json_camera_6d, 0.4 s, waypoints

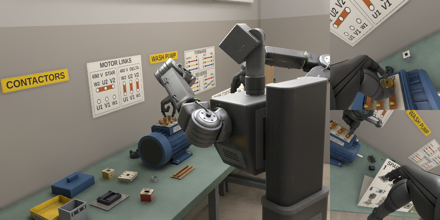R 346 -81 1513, 7 97 23, -55 -16 82, 81, tips 13 -10 103, 18 89 104, 3 90 105, -11 90 102, -24 88 86. L 19 25 1590, 7 97 24, 97 -1 -22, 13, tips 13 -22 104, 13 -58 105, 6 -37 62, -8 -34 55, -18 -33 50. Base. Camera 599, -7 -97 -23
{"right": {"position": [0.346, -0.081, 1.513], "rotation": [-0.836, 0.181, -0.518, -0.545, -0.159, 0.823], "gripper": 0.081, "thumb": [0.013, -0.010, 0.103], "index": [0.018, 0.089, 0.104], "middle": [0.003, 0.090, 0.105], "ring": [-0.011, 0.090, 0.102], "little": [-0.024, 0.088, 0.086]}, "left": {"position": [0.019, 0.025, 1.590], "rotation": [0.215, -0.245, 0.945, 0.974, -0.013, -0.225], "gripper": 0.013, "thumb": [0.013, -0.022, 0.104], "index": [0.013, -0.058, 0.105], "middle": [0.006, -0.037, 0.062], "ring": [-0.008, -0.034, 0.055], "little": [-0.018, -0.033, 0.050]}, "base": [0.000, 0.000, 0.000]}

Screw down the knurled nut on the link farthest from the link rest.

{"right": {"position": [0.346, -0.082, 1.513], "rotation": [-0.836, 0.182, -0.518, -0.545, -0.160, 0.823], "gripper": 0.081, "thumb": [0.013, -0.010, 0.103], "index": [0.018, 0.089, 0.104], "middle": [0.003, 0.090, 0.105], "ring": [-0.011, 0.090, 0.102], "little": [-0.024, 0.088, 0.086]}, "left": {"position": [0.019, 0.025, 1.591], "rotation": [0.333, -0.243, 0.911, 0.941, 0.017, -0.339], "gripper": 0.004, "thumb": [0.013, -0.027, 0.105], "index": [0.013, -0.051, 0.105], "middle": [0.006, -0.037, 0.062], "ring": [-0.008, -0.034, 0.055], "little": [-0.018, -0.033, 0.050]}, "base": [0.000, 0.000, 0.000]}
